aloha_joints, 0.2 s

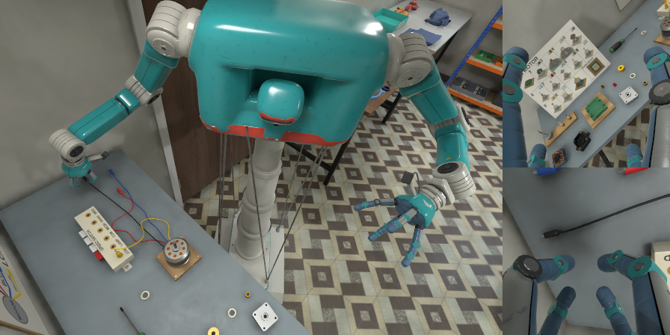R joints -26 30 26 94 21 -84 -20, 116 -647 112, -13 -26 -96, 99 -13 -10, 34, tips 0 -24 123, 23 0 123, 0 24 123, -24 0 123. L joints -17 52 -1 131 -89 40 -125, 348 256 378, 54 -75 -37, -77 -63 15, 126, tips 0 73 123, 73 0 123, 0 -73 123, -73 0 123. Torso joints 680. Base. Camera 650 -57 896, -66 1 -76, -9 99 8
[-0.305, 0.914, -0.013, 2.286, -1.552, 0.705, -2.176, 1.00, 0.000, 0.073, 0.123, 0.073, 0.000, 0.123, 0.000, -0.073, 0.123, -0.073, 0.000, 0.123, -0.451, 0.516, 0.458, 1.634, 0.364, -1.458, -0.346, 0.27, 0.000, -0.024, 0.123, 0.023, 0.000, 0.123, 0.000, 0.024, 0.123, -0.024, 0.000, 0.123, 0.680, 0.000, 0.000, 0.000]

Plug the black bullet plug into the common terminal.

[-0.305, 0.914, -0.013, 2.286, -1.551, 0.705, -2.177, 1.00, 0.000, 0.073, 0.123, 0.073, 0.000, 0.123, 0.000, -0.073, 0.123, -0.073, 0.000, 0.123, -0.449, 0.556, 0.407, 1.545, 0.311, -1.416, -0.396, 0.27, 0.000, -0.023, 0.123, 0.024, 0.000, 0.123, 0.000, 0.024, 0.123, -0.023, 0.000, 0.123, 0.680, 0.000, 0.000, 0.000]
